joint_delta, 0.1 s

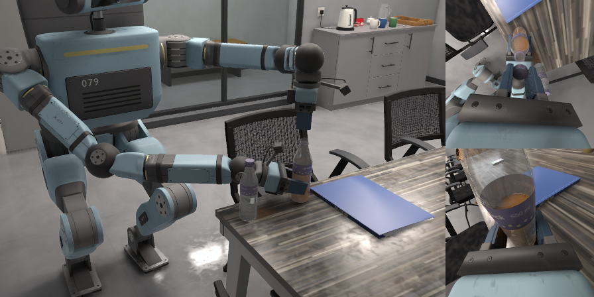R joints 55 -20 -59 44 -134 14 -9, 709 336 53, 54 81 -22, 83 -55 0, 50. L joints 90 41 -77 78 -93 103 84, 707 331 235, 0 0 -100, 74 -67 0, 25. Torso joints 40. Camera 1541 -450 650, -78 49 -40, 53 85 0

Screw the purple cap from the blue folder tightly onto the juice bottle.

R500500500500500500500496 L494498502496495497657475
